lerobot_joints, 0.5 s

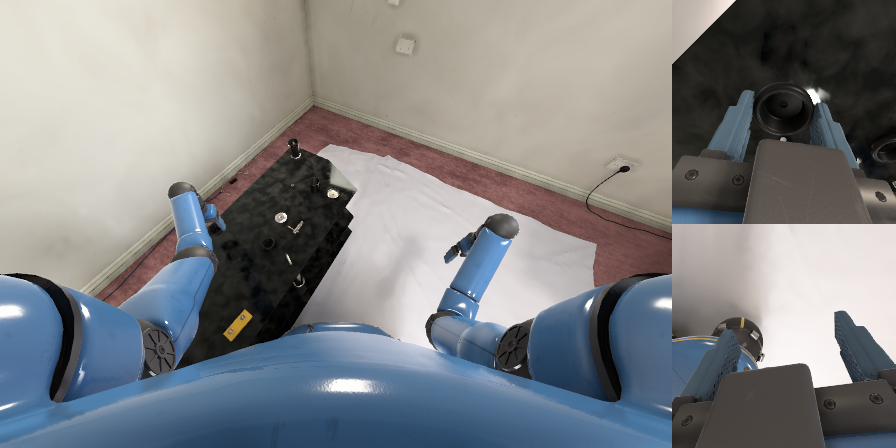R joints 35 9 101 0 -110 -35, 410 -450 570, 0 0 -100, 0 -100 0, 94. L joints 30 37 49 0 -87 -17, 566 499 524, 0 -1 -100, 22 -97 1, 57. Torso joints 407. Base. Head 0 58. Camera 99 0 1318, 52 0 -85, 0 -100 0
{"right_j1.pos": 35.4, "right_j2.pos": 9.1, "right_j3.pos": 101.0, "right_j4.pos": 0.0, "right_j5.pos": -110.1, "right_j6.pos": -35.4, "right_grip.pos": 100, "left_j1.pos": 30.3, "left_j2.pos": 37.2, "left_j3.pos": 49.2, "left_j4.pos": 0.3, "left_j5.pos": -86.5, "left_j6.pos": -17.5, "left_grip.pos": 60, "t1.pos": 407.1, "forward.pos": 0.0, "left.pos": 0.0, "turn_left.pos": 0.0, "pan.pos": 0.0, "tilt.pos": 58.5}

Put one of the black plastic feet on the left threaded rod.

{"right_j1.pos": 35.4, "right_j2.pos": 9.1, "right_j3.pos": 101.1, "right_j4.pos": 0.0, "right_j5.pos": -110.2, "right_j6.pos": -35.4, "right_grip.pos": 100, "left_j1.pos": 33.3, "left_j2.pos": 47.4, "left_j3.pos": 37.9, "left_j4.pos": -0.1, "left_j5.pos": -85.3, "left_j6.pos": -23.4, "left_grip.pos": 52, "t1.pos": 407.0, "forward.pos": -0.1, "left.pos": 0.0, "turn_left.pos": 0.0, "pan.pos": 0.0, "tilt.pos": 58.5}
